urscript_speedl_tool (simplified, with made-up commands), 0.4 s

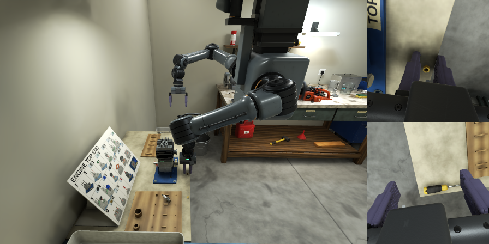R -33 470 1157, 0 97 -26, -100 0 1, 94. L 27 759 827, 0 100 0, 100 0 1, 24. Base. Camera 772, 0 46 89, 100 0 0

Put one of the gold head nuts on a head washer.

right: speedl(in_tool([0.000, 0.000, 0.000, 0.00, 0.00, 0.00]), a=5)
right: rq_move(0)
left: speedl(in_tool([0.000, 0.000, 0.000, 0.00, 0.00, 0.00]), a=5)
left: rq_move(237)
set_base([0.000, 0.000, 0.000])
